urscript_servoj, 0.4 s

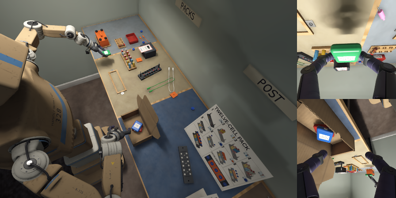R joints 70 56 -88 134 -47 -28 5, 338 -153 992, 34 50 -80, -83 56 0, 83, tips 0 -50 146, 0 49 147. L joints 41 80 -58 93 -34 -12 1, 461 537 966, 62 0 -79, 1 100 1, 51, tips 0 34 146, 0 -33 146. Torso joints 602. Base. Camera 331 -485 1869, 25 44 -86, 89 -45 3
servoj([1.2220, 0.9834, -1.5429, 2.3397, -0.8253, -0.4818, 0.0911]) # right
rq_move(87) # right
set_thumb([0.000, -0.050, 0.146]) # right
set_index([0.000, 0.049, 0.147]) # right
servoj([0.7072, 1.3976, -1.0112, 1.6241, -0.6014, -0.2158, 0.0198]) # left
rq_move(152) # left
set_thumb([0.000, 0.034, 0.146]) # left
set_index([0.000, -0.033, 0.146]) # left
set_torso([0.602])
set_base([0.000, 0.000, 0.0000])

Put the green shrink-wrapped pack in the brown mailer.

servoj([1.2227, 0.9814, -1.5432, 2.3390, -0.8264, -0.4832, 0.0924]) # right
rq_move(86) # right
set_thumb([0.000, -0.051, 0.146]) # right
set_index([0.000, 0.050, 0.147]) # right
servoj([0.6665, 1.4393, -1.0070, 2.0446, -0.6298, -0.2971, -0.0253]) # left
rq_move(182) # left
set_thumb([0.000, 0.016, 0.141]) # left
set_index([0.000, -0.009, 0.140]) # left
set_base([0.000, 0.000, 0.0002])
